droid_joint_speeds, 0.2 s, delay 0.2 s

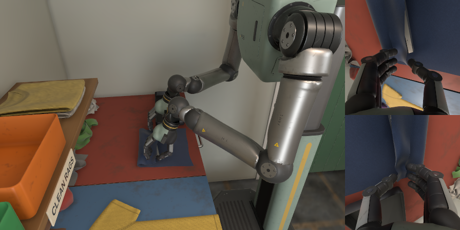R joints -1 20 -39 117 24 -84 19, 465 -125 836, 42 -1 -91, 91 0 42, 22, tips 0 -21 145, 23 19 147, 0 19 147, -23 19 146. L joints 7 19 -44 112 2 -86 32, 474 67 836, 42 0 -91, -89 22 -41, 23, tips 0 21 145, 23 -20 147, 0 -20 147, -23 -20 147. Torso joints 812. Base. Camera 444 830 1511, -5 -84 -54, -100 7 -3

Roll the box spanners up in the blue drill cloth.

[0.03, 0.04, -0.01, 0.09, 0.01, -0.10, 0.02, 0.78, 0.000, -0.005, 0.000, 0.000, 0.008, 0.000, 0.000, 0.009, 0.000, 0.000, 0.008, 0.000, 0.01, -0.03, 0.05, 0.12, -0.02, -0.15, -0.04, 0.76, 0.000, 0.011, 0.000, 0.000, -0.011, 0.000, 0.000, -0.011, 0.000, 0.000, -0.011, 0.000, 0.000, 0.000, 0.000, 0.00]
